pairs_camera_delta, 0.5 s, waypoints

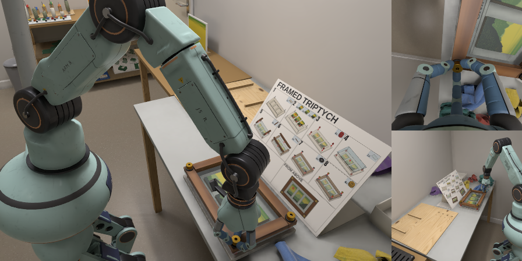R 97 265 662, 1 81 59, 100 -7 7, 14, tips 0 -14 146, 15 8 147, -13 7 146. Base. Camera 1478, -1 -81 -59

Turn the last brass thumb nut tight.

position x=+0 y=+0 z=+1 rotation rx=+0.1 ry=+8.0 rz=+5.8 grip=-14 thumb thumb_x=+0 thumb_y=+17 thumb_z=-9 index index_x=-26 index_y=-14 index_z=-17 middle middle_x=+23 middle_y=-13 middle_z=-16 | base forward=+0 left=+0 turn_left=+0.0
